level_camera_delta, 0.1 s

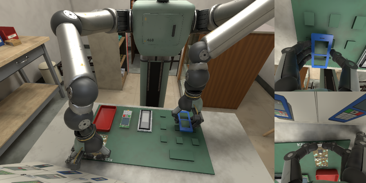R -161 534 272, 1 100 0, -100 1 9, 9, tips 0 -15 129, 23 96 135, 0 11 131, -23 95 135. L 215 499 423, 3 100 -1, -99 3 12, 49, tips 0 36 145, 23 -31 147, 0 -31 147, -23 -31 147. Base. Camera 543, 0 62 79, 100 0 0

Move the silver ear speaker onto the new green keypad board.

R500500500500500500491t500502499i500498502m500497498r500496503 L500500500500500500485t500493499i500505499m500505499r500505499 B500500500
